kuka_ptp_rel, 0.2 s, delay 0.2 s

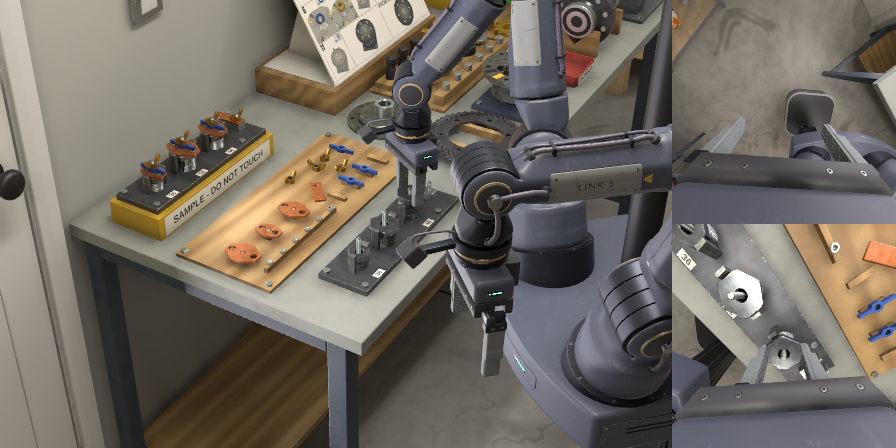R joints 21 1 -21 134 -26 34 -36, 232 -385 66, 0 0 -100, 25 -97 0, 45. L joints 1 -5 5 99 -20 87 6, 342 285 309, 0 0 -100, 0 -100 0, 110. Torso joints 520. Base. Camera 718 1267 1210, -17 -80 -58, -98 21 -1

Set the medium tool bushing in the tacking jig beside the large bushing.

R: PTP_REL {A1 0.20, A2 1.04, A3 -0.14, A4 0.06, A5 0.00, A6 -1.15, A7 0.04}
R: GRIP(35.5)
